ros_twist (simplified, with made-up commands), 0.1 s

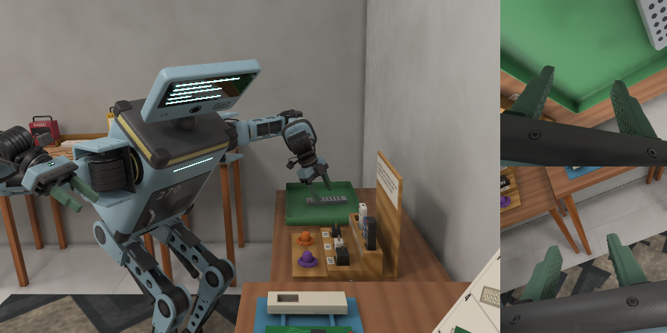R 336 -449 319, 73 32 -60, 40 -91 1, 50. L 454 386 94, 31 24 -92, 16 94 30, 62. Base. Camera 1185 -879 643, -62 73 -29, 77 63 -5

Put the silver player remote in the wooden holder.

right_twist: {linear: {x: 0.000, y: 0.000, z: 0.000}, angular: {x: 0.00, y: 0.00, z: 0.00}}
right_gripper: {position: 0.050}
left_twist: {linear: {x: -0.144, y: 0.163, z: -0.041}, angular: {x: -0.52, y: -0.26, z: 1.51}}
left_gripper: {position: 0.062}
cmd_vel: {linear: {x: 0.000, y: 0.000}, angular: {z: 0.00}}
